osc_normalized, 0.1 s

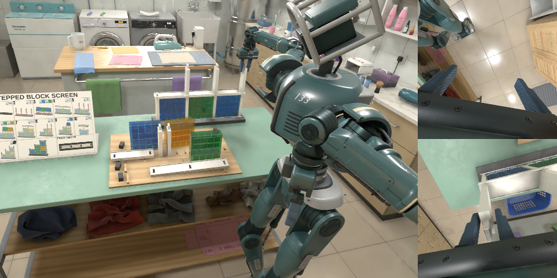R -33 -777 315, 1 -13 -99, 100 3 1, 29. L 238 302 373, 0 -1 -100, 57 82 -1, 110. Base. Camera 588 738 855, -24 -81 -53, -97 24 7

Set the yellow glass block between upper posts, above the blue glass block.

[0.000, 0.001, 0.015, 0.000, 0.000, 0.000, 0.45, 0.000, 0.000, 0.000, 0.000, 0.000, 0.000, -1.00, 0.000, 0.000, 0.000]
